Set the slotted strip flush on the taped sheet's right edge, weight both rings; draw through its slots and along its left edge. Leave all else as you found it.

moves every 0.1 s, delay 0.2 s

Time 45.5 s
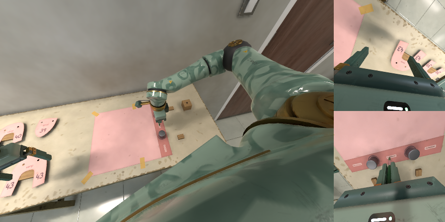C555 R488634326499600501475498597010e555551339 L373618269501600501416501446110e371557196 E467554

R501499498
R503495498
R513489493
R524486485
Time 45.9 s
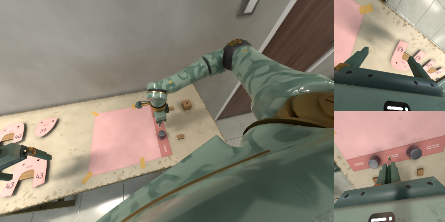C555 R489633325500600500475500597010e555551339 L373618269501600501416501446110e372557196 E467554

R528489474
R525494465
R510498460
R495501458
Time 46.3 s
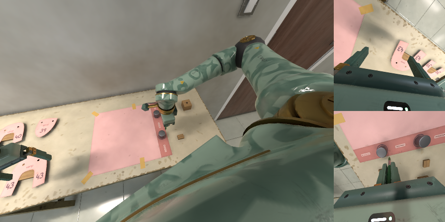C555 R499629316499600500475499597010e563548339 L373618269501600501416501446110e371557196 E467554

R488502464
R488502473
R493501486
R498500495
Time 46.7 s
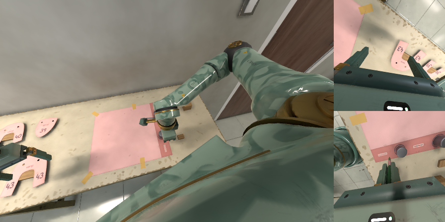C555 R497629300500600500475500597010e556552339 L373618269501600501416501446110e372557196 E467554

hold
hold
R500508500
R501515500
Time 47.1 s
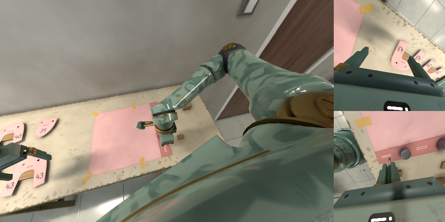C555 R496629297500600500475500597010e552553339 L373618269501600501416501446110e371557196 E467554

R501513500
R501507500
R501503499
R501503498
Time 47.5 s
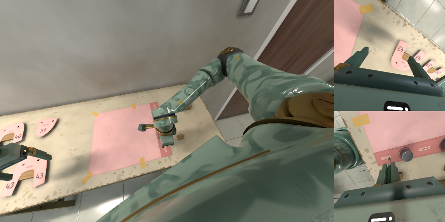C555 R496634297500600500475500597010e552556338 L373618269501600501416501446110e371557196 E467554

R502503495
R503503492
R504503490
R504503490
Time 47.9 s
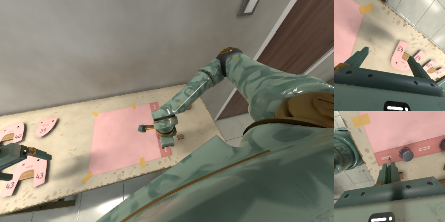C555 R496634297499600501475499597010e552556338 L373619269501600501416501446110e372557196 E467554

R503503490
R503503490
R503503491
R503503492
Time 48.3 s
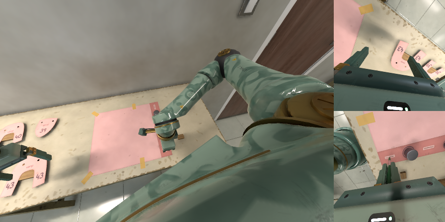C555 R497634293499600501475498597010e550557338 L373618269501600501416501446110e371557196 E467554

R503503494
hold
R502499498
R500494498
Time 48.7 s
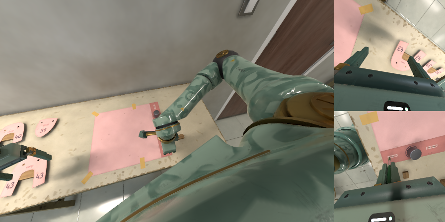C555 R498634291499600501475498597010e549558338 L373618269501600501416501446110e372557196 E467554

R494487494
R490484486
R487491483
R488499484
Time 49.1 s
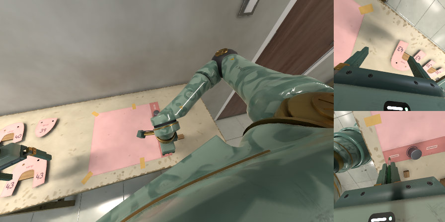C555 R497631290500600500475500597010e548557338 L373618269501600501416501446110e371557196 E467554

R493502490
hold
hold
hold
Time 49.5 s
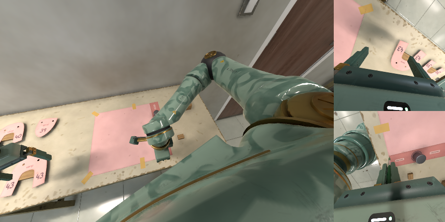C555 R492629284500600500475500597010e539559337 L373618269501600501416501446110e372557196 E467554

R500507500
R500513500
R500512500
R500508500
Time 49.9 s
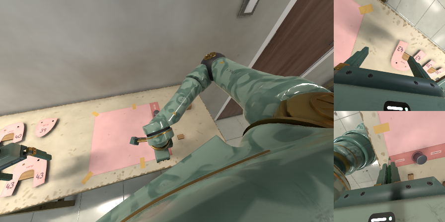C555 R492631283500600500475500597010e539559337 L373618269501600501416501446110e372557196 E467554

R501504501
R500503503
R499503509
R497504515
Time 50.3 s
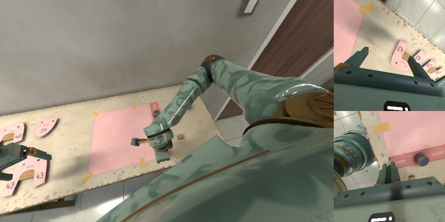C555 R492634284500600500475500597010e539561337 L373618269501600501416501446110e371557196 E467554

R496504517
R496504518
R496504519
R496504519
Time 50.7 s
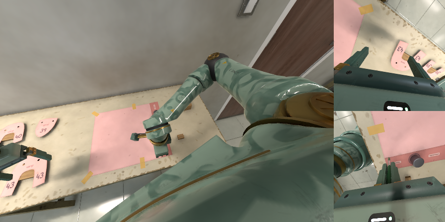C555 R491634288500600498475501597010e542560337 L373618269501600501416501446110e371557197 E467554

R496504519
R496504518
R496504518
R496504518
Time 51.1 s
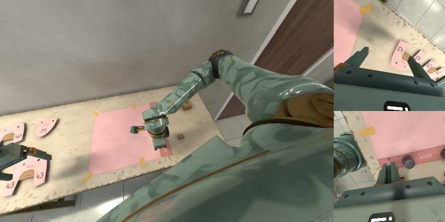C555 R489634296500600498475502597010e545558338 L373618269501600501416501446110e371557196 E467554

R496504519
R496504519
R496504519
R496504519
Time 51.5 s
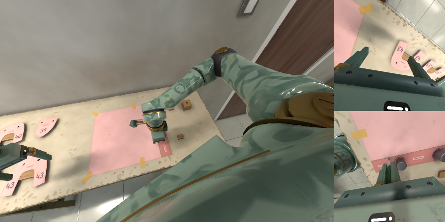C555 R487634302500600498475502597010e547556339 L373618269501600501416501446110e371557197 E467554

R496504518
R496504518
R496504518
R496504518
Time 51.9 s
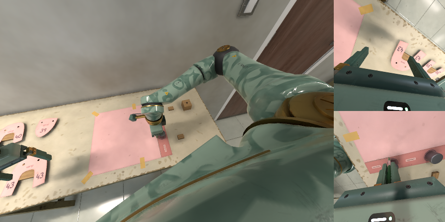C555 R485634309500600498475502597010e548555339 L373618269501600501416501446110e371557196 E467554

R496504518
R497504518
R498504512
hold
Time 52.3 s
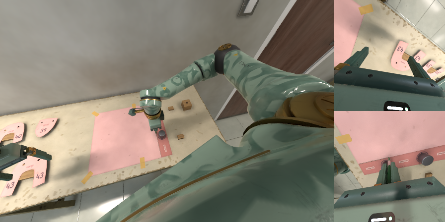C555 R483634316500600498475502597010e548554339 L373618269501600501416501446110e371557196 E467554

hold
R500504503
R500504504
R498504509
R497504515
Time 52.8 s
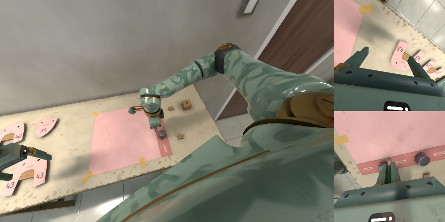C555 R483634317500600499475501597010e548554339 L373618269501600501416501446110e371557197 E467554

R496504518
R496504518
R496504518
R496504518
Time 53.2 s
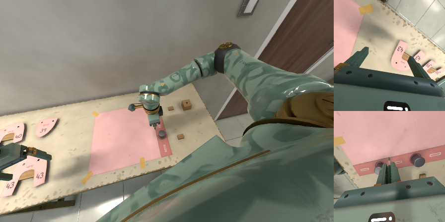C555 R482634322500600498475501597010e548553339 L373618269501600501416501446110e371557197 E467554

R496504518
R496504518
R496503519
R497503518
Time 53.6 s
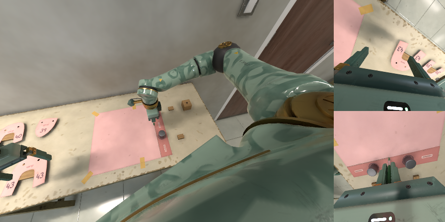C555 R480634329500600499475501597010e547553340 L373618269501600501416501446110e371557197 E467554

R496503517
R496503517
R496503518
R496503518
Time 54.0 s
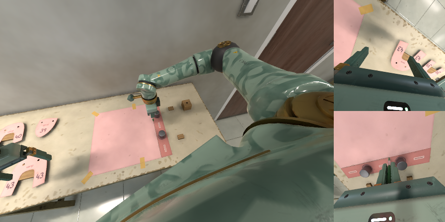C555 R478634336500600499475501597010e546552339 L373618269501600501416501446110e371557196 E467554

R496503518
R497503517
R497503517
R496503517
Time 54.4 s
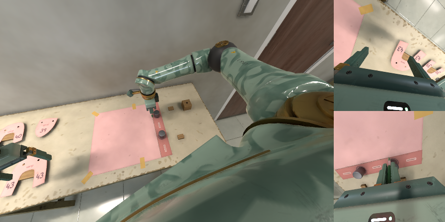C555 R477634342500600499476501597010e544552339 L373618269501600501416501446110e371557196 E467554

R496503518
R496503518
R496503517
R496503517
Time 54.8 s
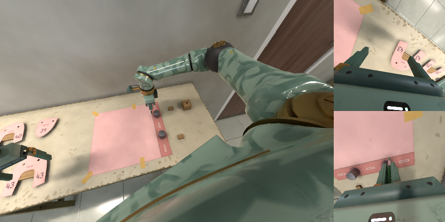C555 R475634349500600499475501597010e542552339 L373618269501600501416501446110e371557196 E467554

R496503518
R496503517
R496503517
R496503517
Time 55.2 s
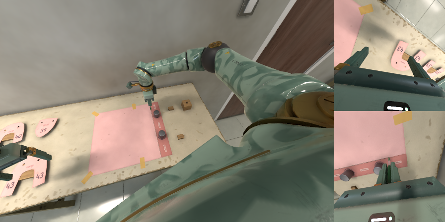C555 R473634356500600499476501597010e538552339 L373618269501600501416501446110e371557197 E467554

R496503517
R496503517
R496503517
R497503516
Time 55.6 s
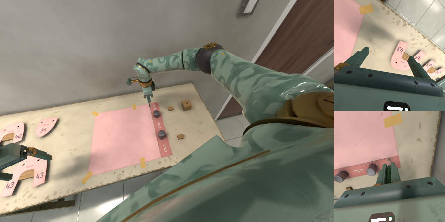C555 R471634363500600499476501597010e534553338 L373618269501600501416501446110e371557197 E467554

R498503512501500500500
R499503508
hold
R500503502
